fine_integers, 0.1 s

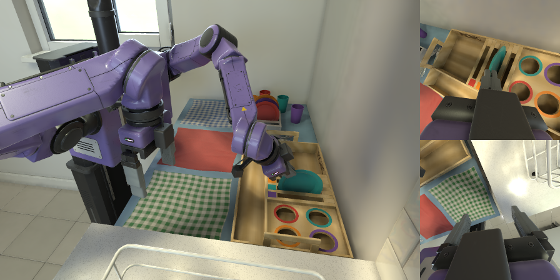R 348 -260 1067, 0 0 -100, 0 -100 0, 94. L 583 6 942, 42 54 -73, 45 -82 -35, 3. Base. Camera 621 -588 1405, -35 77 -54, 92 40 -2
34820,-25997,106658,-31414,-27,-11,9400,58251,587,94217,-24958,-4692,-7484,302,0,0,0

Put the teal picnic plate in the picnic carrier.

34815,-25994,106652,-31416,-35,-8,9400,58244,580,94215,-24959,-4687,-7484,1602,0,-1,-3
